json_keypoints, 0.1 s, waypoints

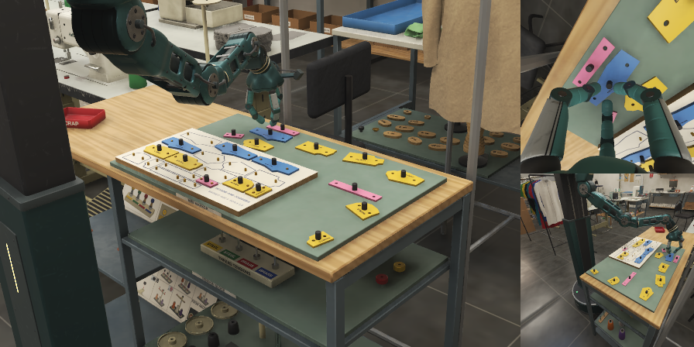R 654 275 65, 10 2 -99, -96 -25 -11, 24, tips 0 -20 153, 17 10 153, -18 10 152. Base. Camera -479 -1097 725, 56 71 -42, 77 -64 -5
{"arm": {"points": [641.9, 272.3, 184.2, 675.5, 280.8, 67.2, 633.2, 269.6, 62.5], "thumb": [0.0, -20.3, 152.8], "index": [17.5, 10.1, 152.8], "middle": [-17.7, 10.2, 152.0]}, "base": [0.0, 0.0, 0.000]}

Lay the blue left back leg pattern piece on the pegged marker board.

{"arm": {"points": [641.9, 272.3, 174.2, 675.1, 280.7, 57.2, 633.6, 269.8, 52.6], "index": [17.6, 10.0, 152.9], "middle": [-17.3, 10.1, 152.0]}, "base": [0.1, 0.0, 0.001]}
